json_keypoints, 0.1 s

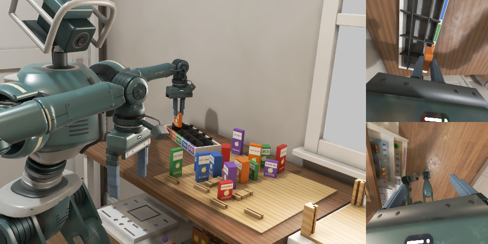R 364 -202 243, 0 0 -100, 0 -100 0, 110. L 74 745 127, 1 0 -100, -66 -75 -1, 18. Base. Camera 798 -959 647, -36 88 -29, 92 39 4
{"right": {"points": [364.3, -202.0, 363.3, 364.3, -136.9, 243.3, 364.2, -266.9, 243.2]}, "left": {"points": [72.4, 744.9, 246.9, 60.8, 730.5, 126.8, 86.2, 759.3, 127.1]}, "base": [0.0, 0.0, 0.000]}

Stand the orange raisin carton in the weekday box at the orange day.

{"right": {"points": [364.3, -202.0, 363.3, 364.3, -137.0, 243.3, 364.3, -267.0, 243.3]}, "left": {"points": [72.5, 744.8, 242.1, 61.5, 731.0, 122.0, 85.8, 758.6, 122.2]}, "base": [-0.1, 0.1, 0.000]}
